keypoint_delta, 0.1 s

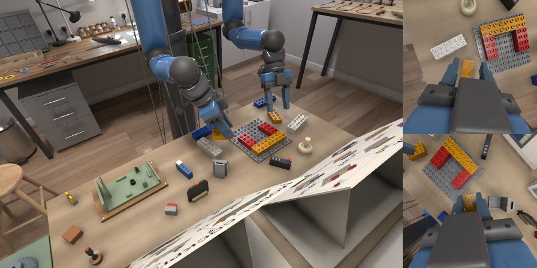R 46 434 510, 48 87 -1, -1 0 -100, 30. L 238 465 654, 8 87 -49, -99 0 -16, 50. Base. Camera 530, -5 66 75, 100 8 0

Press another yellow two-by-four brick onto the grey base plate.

R518507512493498510505499531 B500500500
